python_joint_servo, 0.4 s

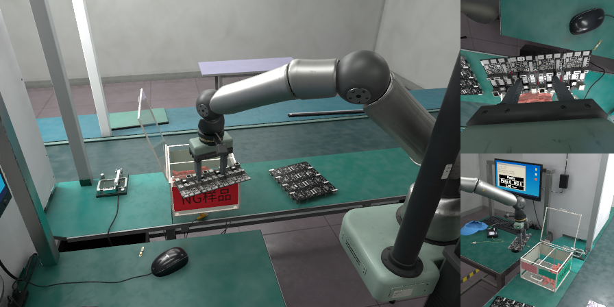R joints -96 44 -43 84 28 60 34, 271 552 187, 10 2 -100, -27 96 0, 64. Torso joints 530. Camera -549 634 754, 84 -14 -52, -17 -99 0
arm.servo_j([-1.681, 0.763, -0.751, 1.473, 0.486, 1.042, 0.586])
arm.gripper.move(0.064)
torso.move(0.530)

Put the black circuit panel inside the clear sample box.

arm.servo_j([-1.501, 0.909, -0.786, 1.252, 0.560, 1.145, 0.691])
arm.gripper.move(0.054)
torso.move(0.529)
